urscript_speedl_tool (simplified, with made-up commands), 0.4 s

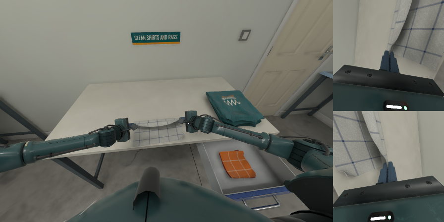R 94 496 460, -39 59 71, -8 -79 61, 2. L -199 498 414, 17 59 79, 8 79 -61, 2. Base. Head -7 43. Camera 1380, 0 68 73, 100 0 0

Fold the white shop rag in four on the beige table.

right: speedl(in_tool([0.012, -0.091, -0.045, -0.23, 0.00, -0.07]), a=5)
right: rq_move(255)
left: speedl(in_tool([0.013, 0.091, -0.044, 0.22, 0.01, 0.05]), a=5)
left: rq_move(255)
set_base([0.000, 0.000, 0.000])
set_head([0.00, 0.00])
